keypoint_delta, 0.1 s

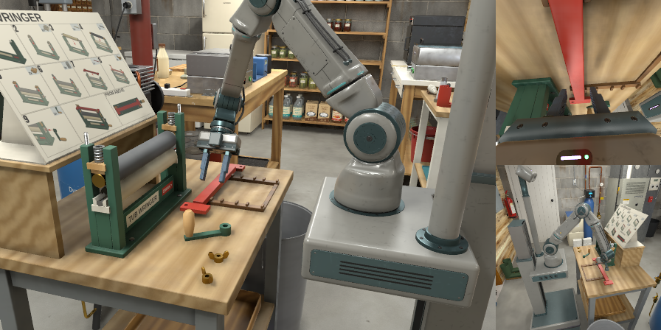R -87 408 1036, -16 82 -55, 96 0 -27, 44. Base. Camera 461, 1 34 94, 100 -2 0

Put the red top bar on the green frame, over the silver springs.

R500525500500501500500501500 B500500500
